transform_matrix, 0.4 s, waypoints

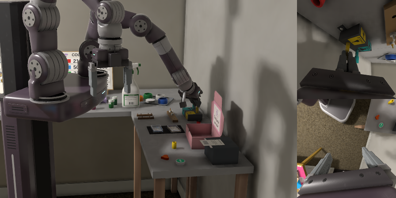R 309 -275 1007, -1 0 -100, 77 64 0, 94. L 478 434 785, 27 66 -70, -93 38 0, 8. Base. Camera 692 -1314 1288, -24 93 -27, 97 25 1
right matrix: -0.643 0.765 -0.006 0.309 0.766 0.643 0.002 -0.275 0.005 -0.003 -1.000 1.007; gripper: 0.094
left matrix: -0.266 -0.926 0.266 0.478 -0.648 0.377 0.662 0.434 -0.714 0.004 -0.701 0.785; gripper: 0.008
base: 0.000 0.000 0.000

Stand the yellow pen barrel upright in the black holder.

right matrix: -0.643 0.766 -0.007 0.309 0.766 0.643 0.002 -0.275 0.006 -0.004 -1.000 1.006
left matrix: -0.275 -0.924 0.264 0.477 -0.649 0.381 0.658 0.434 -0.709 0.010 -0.705 0.784; gripper: 0.043
